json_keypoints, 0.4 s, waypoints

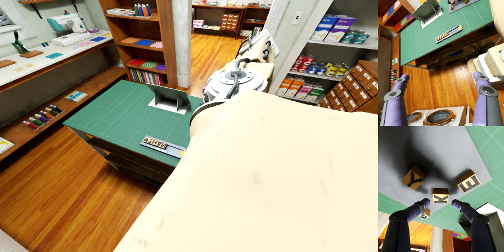R 154 -696 904, 16 -32 -94, 88 47 -1, 44, tips 0 -31 146, 0 30 147. L 288 45 1252, 25 -58 -77, -88 19 -43, 126, tips 0 75 146, 0 -74 147. Base. Head -70 50. Camera 40 -75 1505, 22 -60 -77, -94 -34 0
{"right": {"points": [134.6, -658.2, 1016.3, 125.7, -710.9, 904.3, 182.1, -681.2, 903.9], "thumb": [0.0, -30.5, 146.1], "index": [0.0, 29.8, 147.1]}, "left": {"points": [257.7, 114.5, 1344.2, 223.9, 58.3, 1219.9, 352.7, 30.7, 1283.3], "thumb": [0.0, 74.6, 146.0], "index": [0.0, -74.1, 146.5]}, "base": [0.0, 0.0, 0.000], "head": [-1.222, 0.873]}

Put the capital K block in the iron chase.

{"right": {"points": [133.9, -657.9, 1004.0, 125.0, -710.6, 891.9, 181.4, -680.7, 891.6], "thumb": [0.0, -30.6, 146.2], "index": [0.0, 29.7, 147.1]}, "left": {"points": [257.8, 114.5, 1344.0, 224.1, 58.2, 1219.8, 352.8, 30.7, 1283.3]}, "base": [0.0, -0.1, 0.000]}
